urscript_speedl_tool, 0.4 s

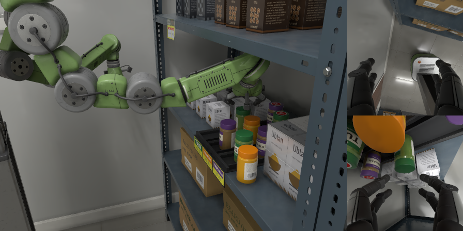R 237 357 990, 11 66 75, -99 0 15, 63, tips 19 -40 146, 18 40 147, -18 39 147, -18 -39 147. L -294 459 1360, 0 100 0, 49 0 -87, 126, tips 18 74 147, 18 -74 147, -18 -74 147, -18 74 147. Base. Camera 496, -2 39 92, 100 4 0

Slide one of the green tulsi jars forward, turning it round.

speedl(in_tool([0.033, 0.001, 0.070, 0.00, 0.21, -0.01]), a=5) # right
rq_move(161) # right
set_thumb([0.001, 0.026, 0.000]) # right
set_index([0.000, -0.025, 0.000]) # right
set_middle([0.000, -0.023, 0.001]) # right
set_ring([0.000, 0.024, 0.000]) # right
speedl(in_tool([0.000, 0.000, 0.000, 0.00, 0.00, 0.00]), a=5) # left
rq_move(0) # left
set_thumb([0.000, 0.000, 0.000]) # left
set_index([0.000, 0.000, 0.000]) # left
set_middle([0.000, 0.000, 0.000]) # left
set_ring([0.000, 0.000, 0.000]) # left
set_base([0.000, 0.000, 0.000])
